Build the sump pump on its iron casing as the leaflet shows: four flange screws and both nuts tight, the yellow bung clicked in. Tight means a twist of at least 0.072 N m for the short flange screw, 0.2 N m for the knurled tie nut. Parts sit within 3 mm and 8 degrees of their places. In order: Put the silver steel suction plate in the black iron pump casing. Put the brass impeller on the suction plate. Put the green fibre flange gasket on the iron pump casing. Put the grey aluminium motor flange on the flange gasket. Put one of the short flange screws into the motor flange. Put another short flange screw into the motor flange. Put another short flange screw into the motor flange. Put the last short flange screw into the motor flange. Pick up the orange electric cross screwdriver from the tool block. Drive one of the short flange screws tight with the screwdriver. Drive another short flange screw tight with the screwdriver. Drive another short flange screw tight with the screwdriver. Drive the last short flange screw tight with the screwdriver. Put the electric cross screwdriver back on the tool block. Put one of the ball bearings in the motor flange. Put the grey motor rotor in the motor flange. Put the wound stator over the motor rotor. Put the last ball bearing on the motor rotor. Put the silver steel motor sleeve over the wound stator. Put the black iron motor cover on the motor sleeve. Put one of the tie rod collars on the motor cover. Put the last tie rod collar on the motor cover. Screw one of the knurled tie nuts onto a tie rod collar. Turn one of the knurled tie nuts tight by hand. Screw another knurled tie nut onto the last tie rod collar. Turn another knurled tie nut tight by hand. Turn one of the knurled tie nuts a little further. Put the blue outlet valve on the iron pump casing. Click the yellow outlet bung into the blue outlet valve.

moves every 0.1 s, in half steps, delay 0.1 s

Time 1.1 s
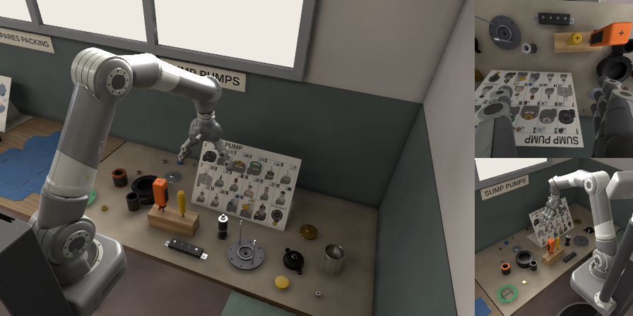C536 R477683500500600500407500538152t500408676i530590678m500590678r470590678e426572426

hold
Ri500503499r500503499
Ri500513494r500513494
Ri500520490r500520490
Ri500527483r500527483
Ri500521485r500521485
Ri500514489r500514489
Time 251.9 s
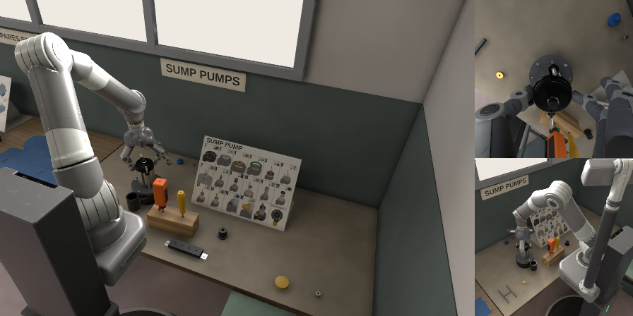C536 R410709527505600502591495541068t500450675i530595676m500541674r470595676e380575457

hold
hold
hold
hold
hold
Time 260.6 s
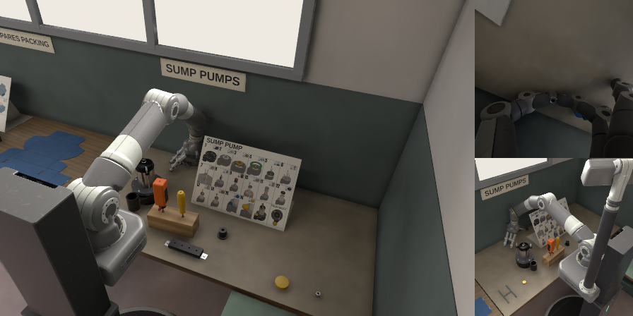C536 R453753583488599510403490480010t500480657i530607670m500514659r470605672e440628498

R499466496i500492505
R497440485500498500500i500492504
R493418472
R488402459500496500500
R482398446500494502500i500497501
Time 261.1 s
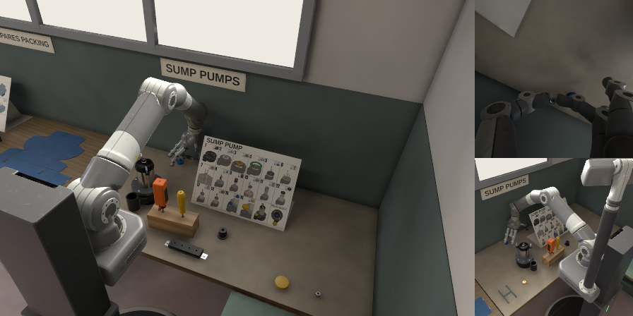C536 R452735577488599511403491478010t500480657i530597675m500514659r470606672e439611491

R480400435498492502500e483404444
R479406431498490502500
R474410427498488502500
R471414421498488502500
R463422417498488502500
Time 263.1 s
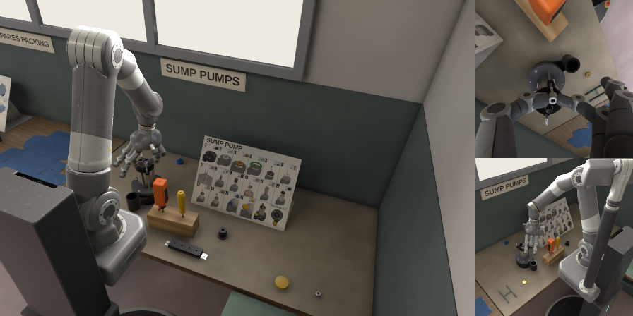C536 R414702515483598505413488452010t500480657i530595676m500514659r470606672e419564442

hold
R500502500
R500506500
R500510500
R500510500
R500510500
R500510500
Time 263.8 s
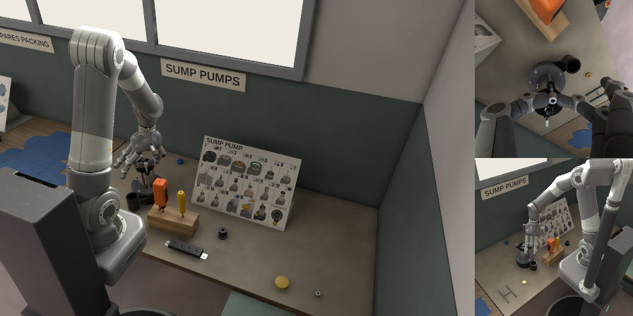C536 R414704515484598505413488452010t500480657i530595676m500514659r470606672e420565443

R500512498
R502510498
R502510500
R500510500
R500510500
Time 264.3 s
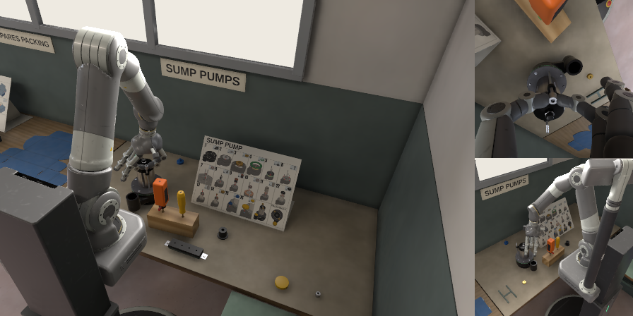C536 R414707515484598505413488452010t500481657i530595676m500514659r470606672e421566445

R500510500
R500510500
R500510500
R500510500
R500510500e496504509
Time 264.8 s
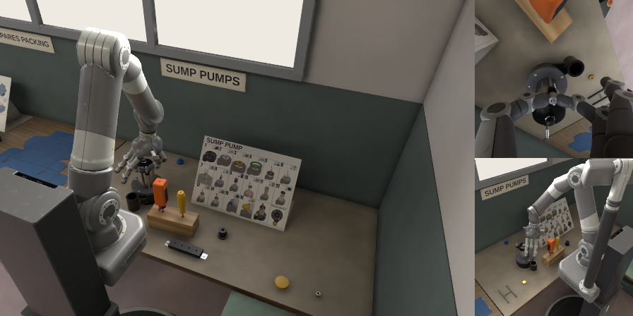C536 R414710515484598505413488452010t500481657i530595676m500514659r470606672e422567448

R500508500
R500506500
R502506498
hold
hold
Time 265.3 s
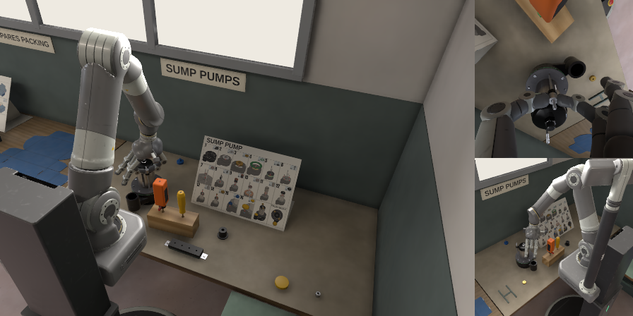C536 R414712515484598505413488452010t500481656i530595676m500514659r470606672e421567449

Rt500503499m500494498r500502499
Rt500501500m500498500r500501500
Rt500499500m500501500
Rt500498500m500502500
Rt500496500m500503499
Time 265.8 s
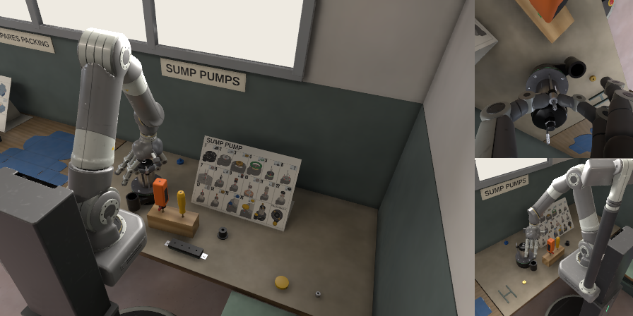C536 R414712515484599505413488452013t500480657i530595676m500516660r470606672e421567449

Rt500495500m500504499
Rt500494501i500514493m500507500r500509494
Rt500497501i500517491r500507495
Ri500517490r500513490
Ri500516489m500501501r500508494
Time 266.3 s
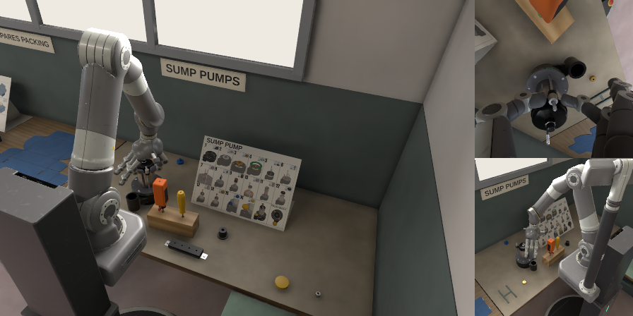C536 R414712515484598505413488452025t500474657i530610668m500523659r470611668e421567449

R500496500i500513490r500508494
R500480500i500509493
R502464498r500505496
R517454485i500502498r500505495
R537450467i500501499r500505495
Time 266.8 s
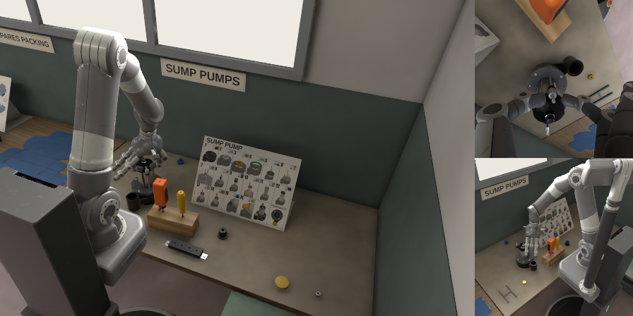C536 R416705514484599505413488452026t500474657i530624658m500523660r470620662e420565443

R561450447r500505496
R578452434r500503497
R588462426r500503497
R587474430r500505496
R558486452r500503497
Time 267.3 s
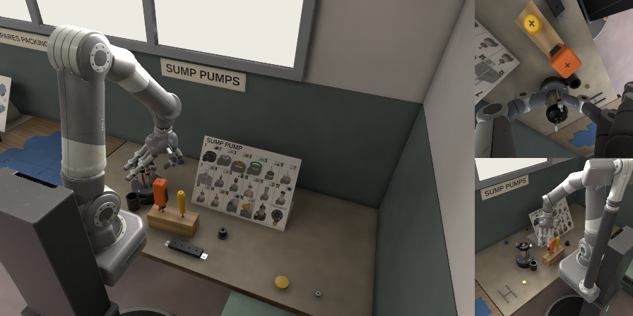C536 R437694496483598506413488452026t500474657i530625657m500523660r470618663e416560426

R527496479
R512500492r500505496
R509500494r500503497
R512500492
R512498492r500505496
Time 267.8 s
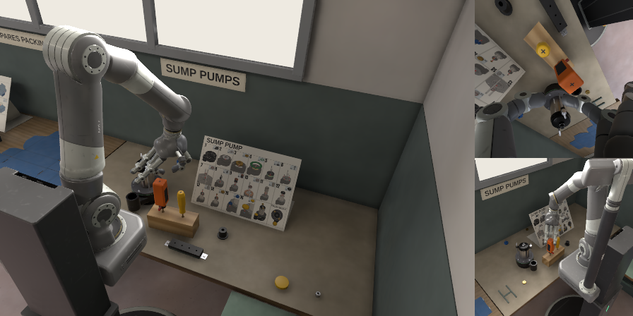C536 R442693492483598505413488452026t500474657i530625657m500523660r470617663e416560424

R510498492r500505496
R510500492e511500494
R512500492498500500500r500505496e516500493
R514500491e516500491
R514498491500500500500e514500489
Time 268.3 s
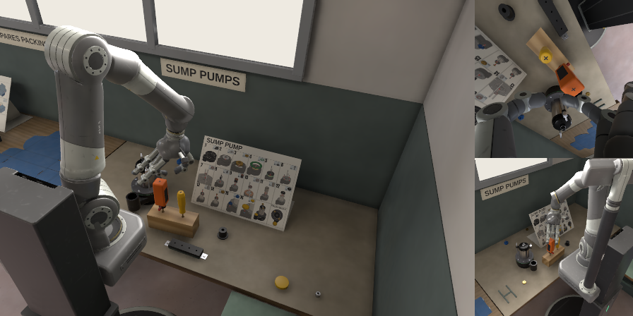C536 R445693490484599505413488452026t500474657i530625657m500523660r470622659e418560423

R512498490r500503497e513500488
R512500490e512502490
R512500492e510502492
R509500494e510500492
R510498492e510500492
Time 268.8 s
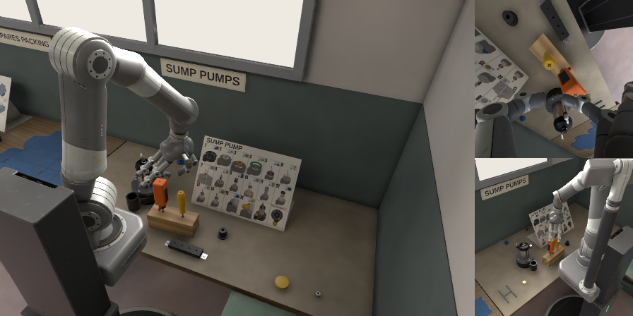C536 R448692488484599505413488452026t500474657i530625657m500523660r470622659e421560420

R512498492e510500492
R512500492e510502492
R519500485r500504496e515502487
R529500477e525502478
R536502472e532504474
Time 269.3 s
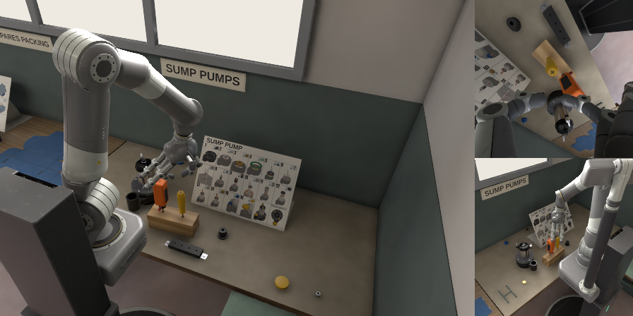C536 R453692484484599505413488452026t500474657i530625657m500523660r470622659e425560416

R538504473e532506474
R538502473e532508474
R550506465e542512465
R576512448e563520447
R594520435500504500500e573528441
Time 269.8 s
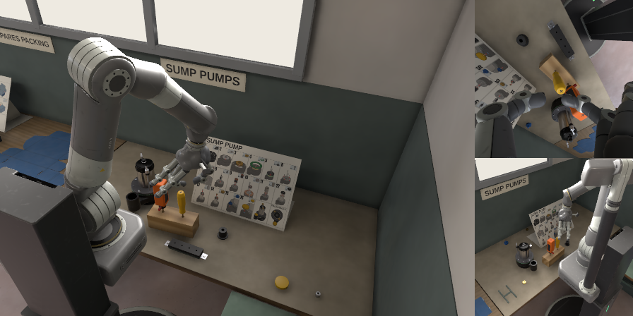C536 R467694474483598505413488452026t500474657i530625657m500523660r470622659e437564406

R601526432498510498500e563528451
R598530436497522495500e549524467
R598534438497536495500e539522477
R598538438497546495500
R600540438495552493500
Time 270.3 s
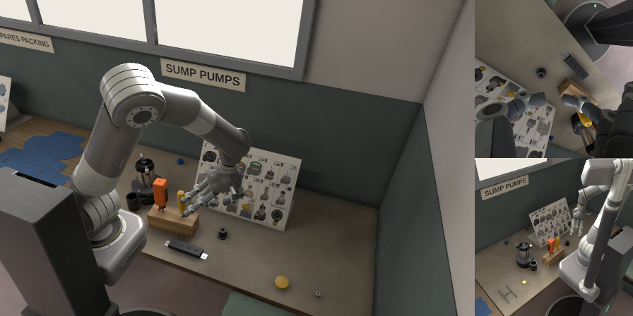C536 R496703456487599508404489476026t500474657i530625657m500523660r470622659e452571396

R598540440495558493500
R597542442493560493500
R599544442493562493500
R599544444493564495500
R597542444493564496500
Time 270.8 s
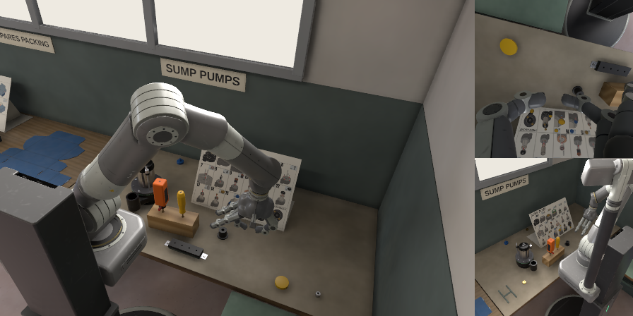C536 R523715440495600508406493534026t500474657i530625657m500523660r470622659e465580394

R599544444493562496500
R601546444493560496500
R599544444493558496500
R599544444493552496500
R599546444493546496500
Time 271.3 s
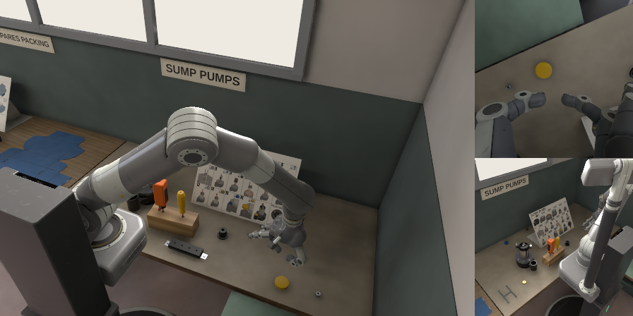C536 R551728424499600502438497579026t500474657i530625657m500523660r470622659e481595396

R596548446494536499500
R594548449498518498500
R582548455498506498500
R565548462
R543544478
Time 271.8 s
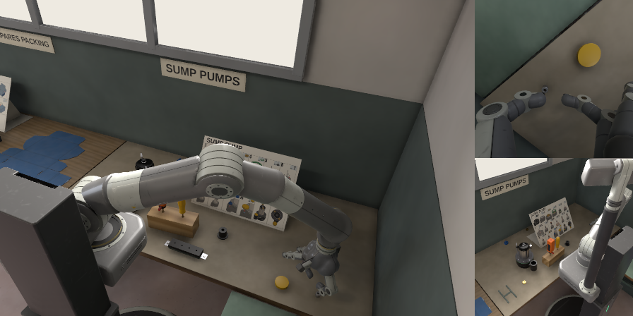C536 R574742410498600500453499588026t500474657i530625657m500523660r470622659e494617395

R522536492
R508524500
hold
R500500502
hold
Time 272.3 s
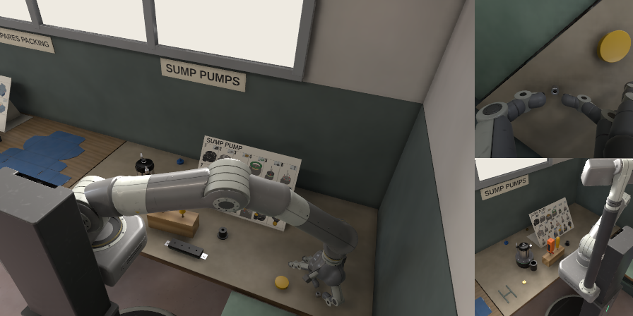C536 R577748408500600500453500588026t500474657i530625657m500523660r470622659e497622396

hold
hold
R493512503500498498500
R489526502e500508488
R494528501e504516489
R498522500502500500500e505514497
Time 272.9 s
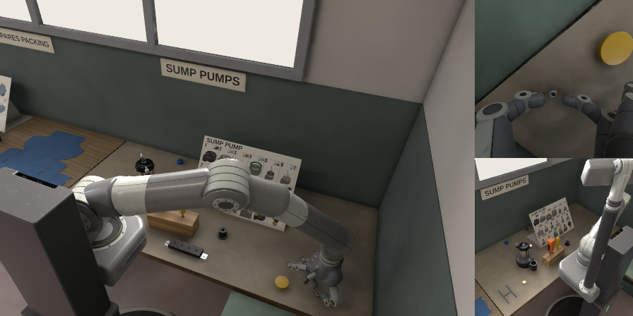C536 R575751409500600500452500588026t500474657i530625657m500523660r470622659e497624394

R500512502e502508500
hold
hold
hold
Rt500504501m500496500r500502498
Rt500505501m500495500
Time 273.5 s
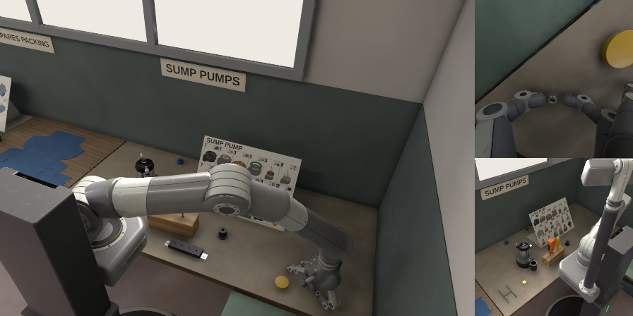C536 R575753409500600501452500588024t500475658i530625657m500522660r470622659e497625394

Rt500505500m500495500
Rt500504500m500495500r500503497
Rt500503500m500495500
Rt500503500m500495500
Rt500500499m500498499
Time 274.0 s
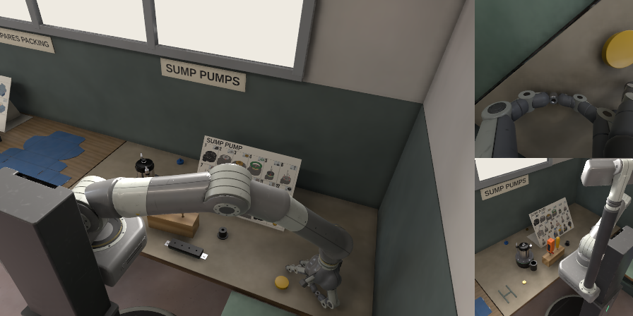C536 R575753409500600501452500588013t500480659i530625657m500516661r470620661e497625394

Rt500502498i500497503m500496497r500502498
Rt500504497i500493506m500493495r500498502
Rt500504497i500493506m500492496r500494505
Rt500505497i500492506m500492496r500493506
Rt500505498i500492506m500492497r500492506
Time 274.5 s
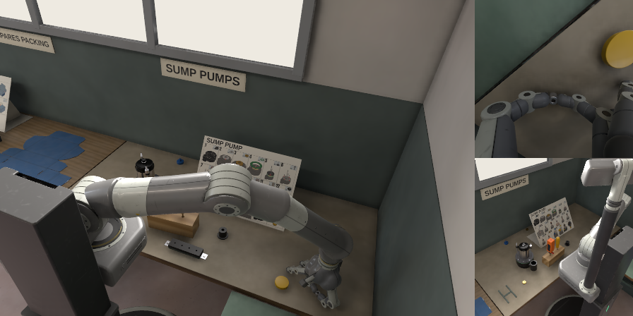C536 R575753409500600501452499588010t500481657i530618663m500514659r470617664e497625394

Ri500492506r500492506
Ri500492505r500493505
Ri500492505
R500500498i500492505m500492496
R498490500i500492505r500495503
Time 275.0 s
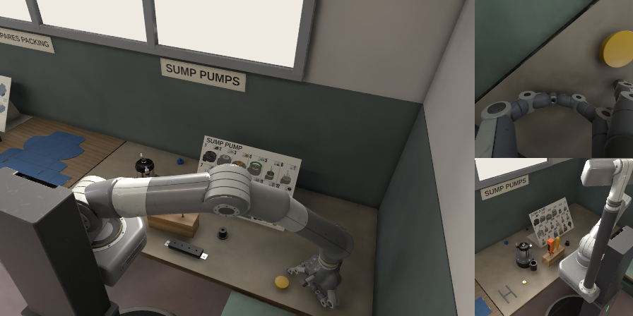C536 R575753409500600502452498588010t500481657i530611667m500514660r470612667e497625394

R490474508i500492505r500495503
R465460532i500492505r500495503
R442452554i500492504r500494503
R426452567
R418454574i500495502r500495503
